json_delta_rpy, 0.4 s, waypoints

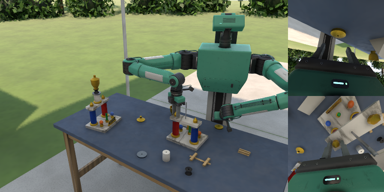R 485 -227 174, 0 1 -100, 71 70 1, 30. L 288 20 62, -72 -19 -67, 25 -97 0, 72. Base. Camera 1739 16 869, -86 -30 -42, -32 95 -3

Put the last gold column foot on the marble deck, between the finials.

{"right": {"position": {"x": -0.5, "y": 0.0, "z": 0.0}, "rotation": {"roll": 0.0, "pitch": 0.1, "yaw": -11.8}, "grip": 0.17}, "left": {"position": {"x": -0.2, "y": 0.0, "z": 0.0}}, "base": {"forward": 0.0, "left": -0.2, "turn_left": 0.0}}
